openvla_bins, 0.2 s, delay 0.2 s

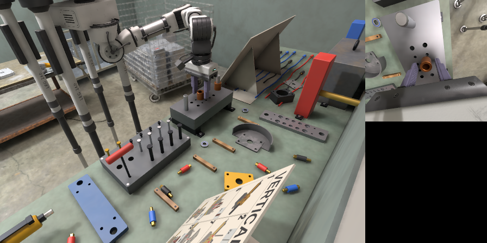R 68 -109 764, 5 78 62, -72 -40 56, 44. Base. Camera 1343, -5 -78 -62

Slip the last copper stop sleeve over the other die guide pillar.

128 128 128 128 128 128 51 128 128 128
